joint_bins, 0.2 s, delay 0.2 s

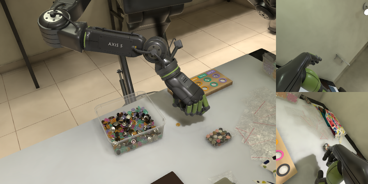R joints 74 34 -92 97 55 -49 31, 522 -56 36, 2 -3 -100, 76 65 -1, 17, tips 17 24 106, 17 69 108, 6 44 75, -10 40 66, -21 39 60. L joints 38 39 -16 120 46 -44 89, 544 132 390, 38 -92 -11, -91 -35 -22, 96, tips 15 12 123, 21 -106 124, 4 -106 125, -13 -107 122, -28 -104 102. Torso joints 342. Camera 1066 -311 602, -77 15 -62, 26 96 -9

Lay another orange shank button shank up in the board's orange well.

128 131 126 127 130 131 119 37 129 129 128 128 128 128 128 128 128 128 128 128 128 128 128 128 128 128 128 128 128 128 255 128 128 128 128 128 128 128 128 128 128 128 128 128 128 128 128
